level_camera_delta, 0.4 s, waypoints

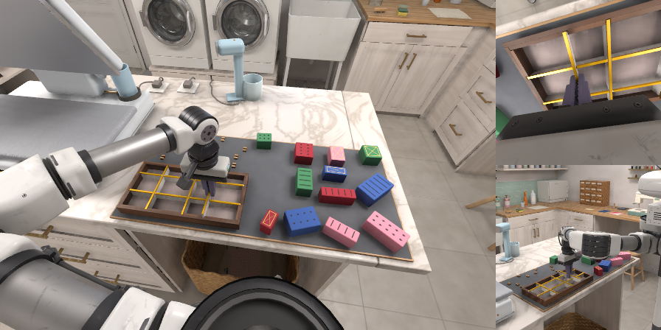R -103 525 367, -1 100 -3, -99 0 15, 3. Base. Head 9 49. Camera 1450, 0 75 66, 100 0 0

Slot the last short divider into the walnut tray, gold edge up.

R500517500504500500511 B500500500
